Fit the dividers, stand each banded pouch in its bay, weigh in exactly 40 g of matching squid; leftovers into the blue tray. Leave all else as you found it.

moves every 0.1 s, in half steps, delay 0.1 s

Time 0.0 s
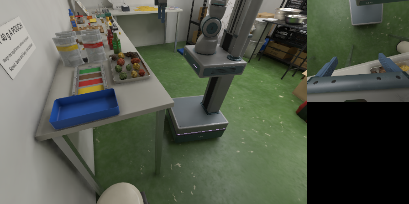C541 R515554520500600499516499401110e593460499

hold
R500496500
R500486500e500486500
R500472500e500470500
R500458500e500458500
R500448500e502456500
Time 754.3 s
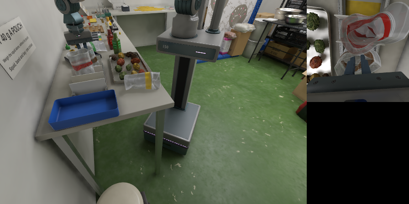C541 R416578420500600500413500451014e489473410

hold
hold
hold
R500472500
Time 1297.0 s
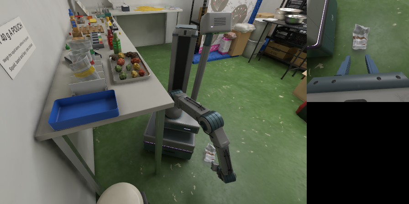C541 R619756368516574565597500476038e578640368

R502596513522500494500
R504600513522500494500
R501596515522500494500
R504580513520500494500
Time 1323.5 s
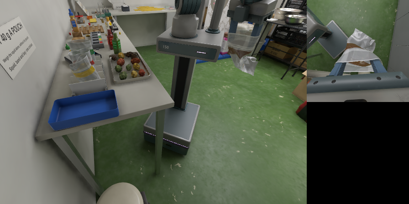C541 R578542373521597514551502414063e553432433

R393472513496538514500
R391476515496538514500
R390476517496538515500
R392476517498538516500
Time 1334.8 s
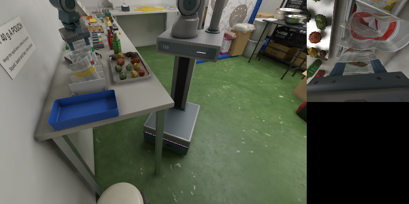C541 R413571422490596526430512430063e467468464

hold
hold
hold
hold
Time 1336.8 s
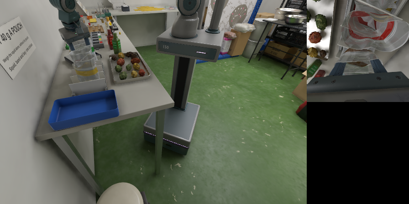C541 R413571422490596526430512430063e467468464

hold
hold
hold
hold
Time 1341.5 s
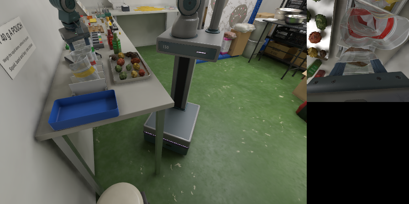C541 R413571422490596526430512430063e467468464

hold
hold
hold
hold
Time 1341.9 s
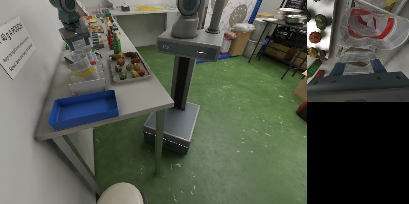C541 R413571422490596526430512430063e467468464

hold
hold
hold
hold
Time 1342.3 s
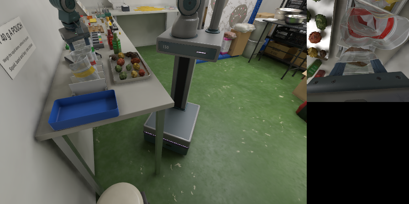C541 R413571422490596526430512430063e467468464

hold
hold
hold
hold
hold
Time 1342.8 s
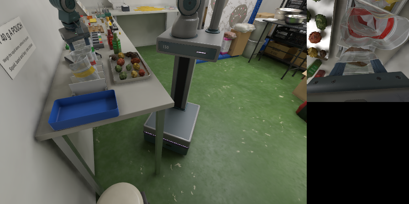C541 R413571422490596526430512430063e467468464

hold
hold
hold
hold
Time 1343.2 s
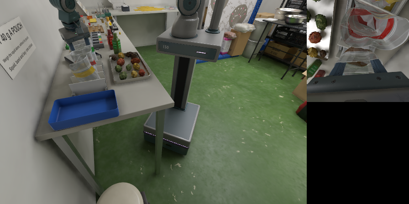C541 R413571422490596526430512430063e467468464

R505504503
R509508506
R508512508
R503516505
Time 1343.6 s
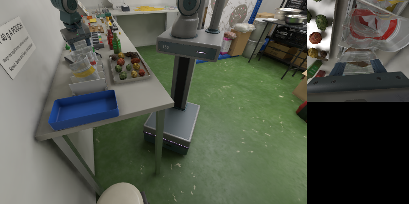C541 R414572423490596526430512430063e467468465

R499518502
R498518499
hold
R500504500
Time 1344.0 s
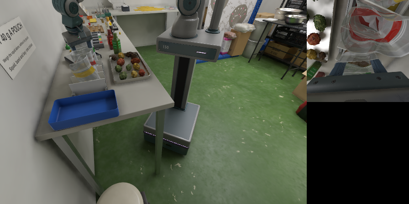C541 R414576423490596526430512430063e466469464

hold
hold
hold
hold
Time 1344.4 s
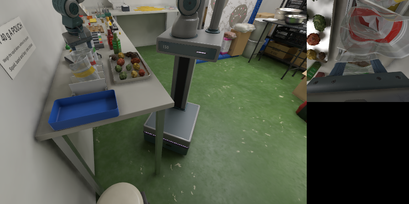C541 R414576423490596526430512430063e466470464

R501500502
hold
hold
hold
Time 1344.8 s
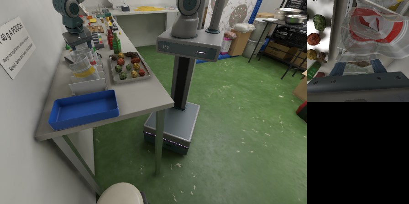C541 R414576424490596526430512430063e466469464

hold
hold
hold
hold
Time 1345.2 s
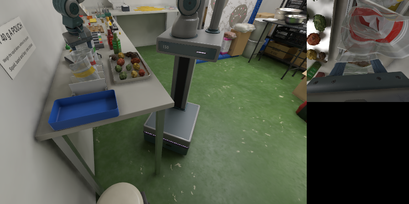C541 R414576424490596526430512430063e466469464

hold
hold
hold
hold
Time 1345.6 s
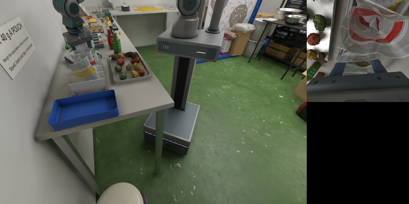C541 R414576424490596526430512430063e466469464

hold
hold
hold
hold
hold
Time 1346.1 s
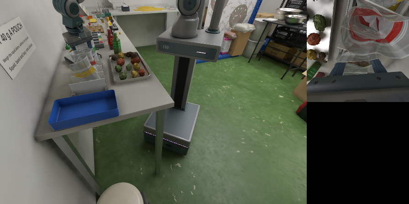C541 R414576424490596526430512430063e466469464

hold
hold
hold
hold
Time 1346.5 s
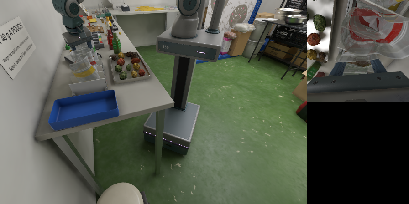C541 R414576424490596526430512430063e466469464

hold
hold
hold
hold
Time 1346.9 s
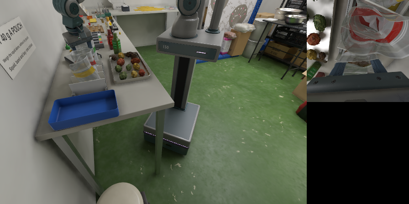C541 R414576424490596526430512430063e466469464

hold
hold
hold
hold
hold
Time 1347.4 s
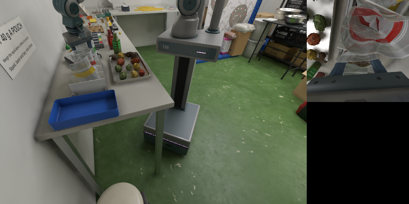C541 R414576424490596526430512430063e466469464

hold
hold
hold
hold
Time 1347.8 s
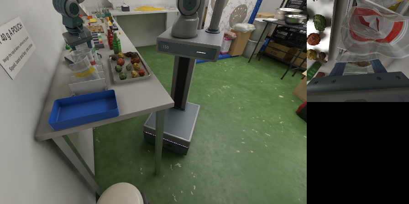C541 R414576424490596526430512430063e466469464

hold
hold
hold
hold
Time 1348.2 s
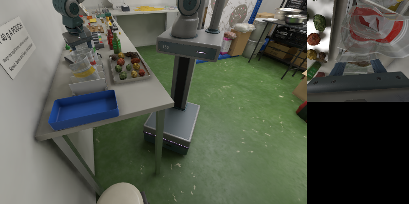C541 R414576424490596526430512430063e466469464

hold
hold
hold
hold
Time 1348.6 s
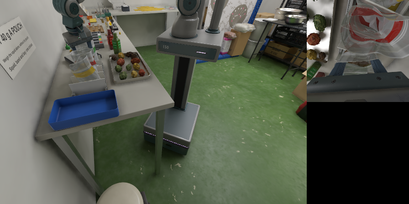C541 R414576424490596526430512430063e466469464

hold
hold
hold
hold
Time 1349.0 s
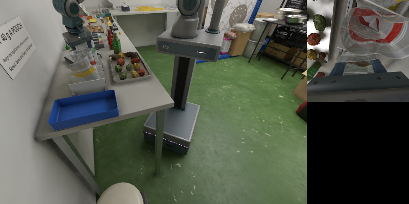C541 R414576424490596526430512430063e466469464

hold
hold
hold
hold
hold
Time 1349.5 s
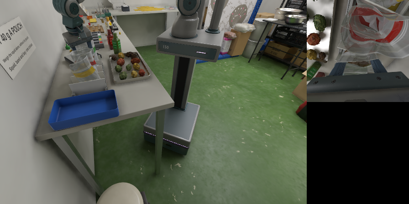C541 R414576424490596526430512430063e466469464

hold
R502508501
R501514502e495508505
R503516503e493510504
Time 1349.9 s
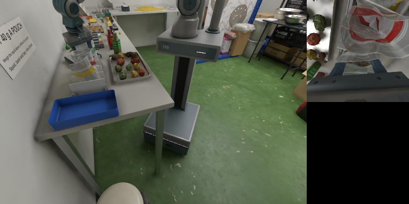C541 R415576424490596526430512430063e466470464

R503514503
hold
R500504500
hold
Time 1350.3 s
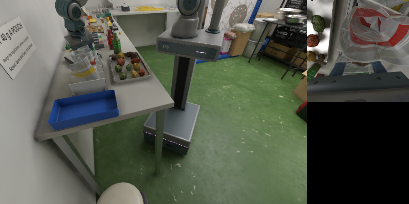C541 R415579424491596526430512430063e465471465

hold
hold
hold
hold
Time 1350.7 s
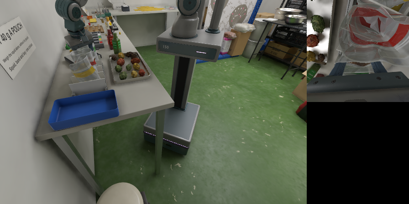C541 R415579424490596526430512430063e465471465

hold
hold
hold
hold
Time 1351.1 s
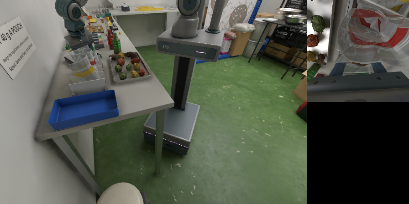C541 R415579424490596526430512430063e465471465

hold
hold
hold
hold
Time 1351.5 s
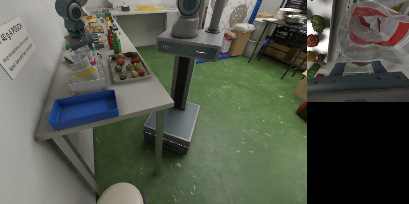C541 R415579424490596526430512430063e465471465

hold
hold
hold
hold
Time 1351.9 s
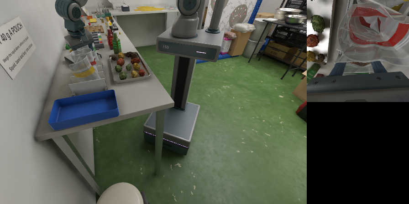C541 R415579424490596526430512430063e465471465

hold
hold
hold
hold
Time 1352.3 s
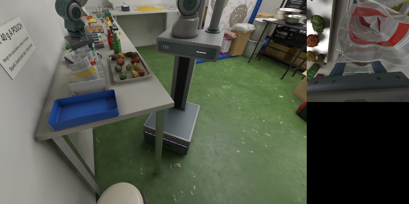C541 R415579424490596526430512430063e465471465

hold
hold
hold
hold
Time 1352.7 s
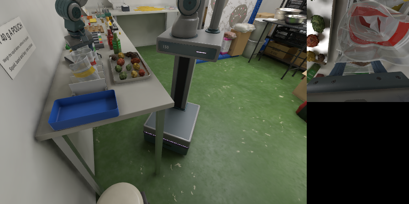C541 R415579424490596526430512430063e465471465

hold
hold
hold
hold
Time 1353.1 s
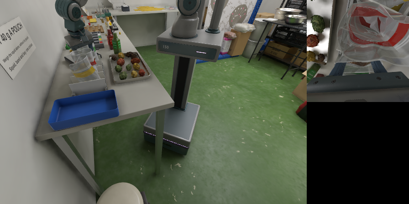C541 R415579424490596526430512430063e465471465

hold
hold
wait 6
R500500500500500500490
R500500500500500500490
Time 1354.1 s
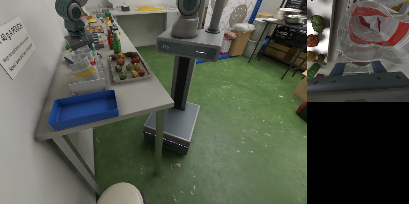C541 R415579424490596526430512430063e465471465

R500500500500500500490
R500500500500500500490
R500500500500500500477
hold
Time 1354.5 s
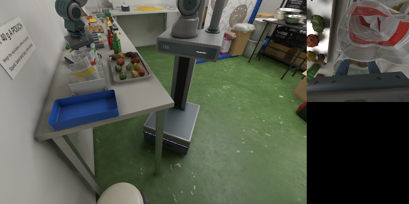C541 R415579424490596526430512430043e465471465

R500500500500500500490
R500500500500500500490
R500500500500500500493
hold
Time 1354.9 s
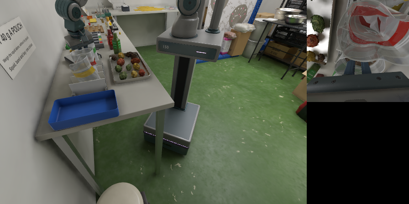C541 R415579424491596526430512430015e465471465

R502500501500500500497
hold
R500500500500500500507
hold
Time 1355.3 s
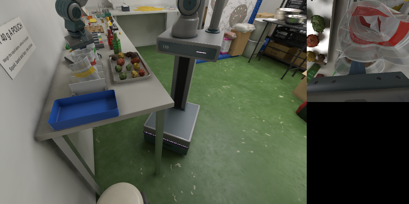C541 R415579424491596526430512430000e465471465

hold
hold
hold
hold
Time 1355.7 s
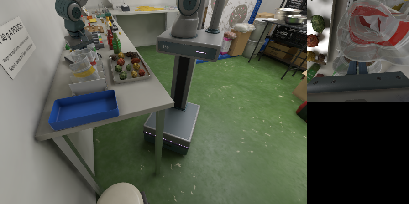C541 R415579424491596526430512430004e465471465

hold
hold
hold
hold
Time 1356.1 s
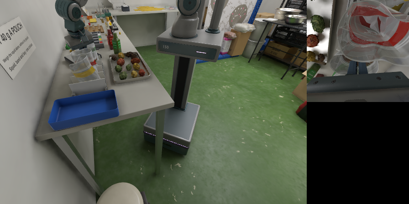C541 R415579424491596526430512430004e465471465

hold
hold
R503482497
R504466491
R505456489
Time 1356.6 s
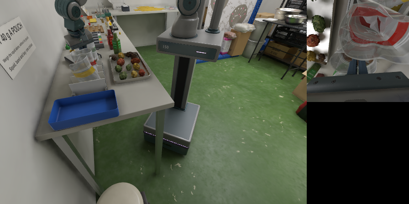C541 R415577424491596526430512430004e465471465

R504460491
R502460492e514482504
R504456493e513482507
R506446491494504498500e517476515
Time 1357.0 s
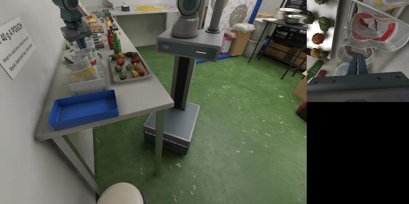C541 R416570422490596526430512430004e468466464

R506436491490508499500e522470520
R508430494486510498500
R508430494486510496500
R505434495486510496500
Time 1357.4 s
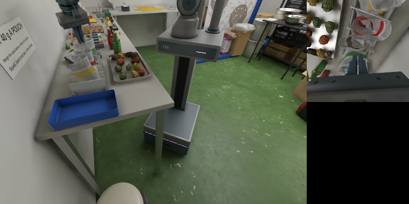C541 R417556420492598519426507433004e472460468

R505444495488508497500
R502466499
R502488499
R500500500
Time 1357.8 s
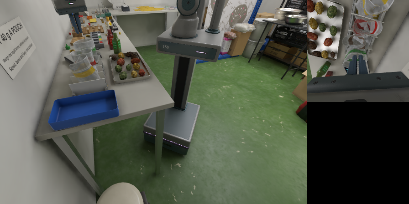C541 R418547419495599513424504436004e477455471

hold
R503500505500502500540
R514510524498502499540
R529520547496504499540e519484538
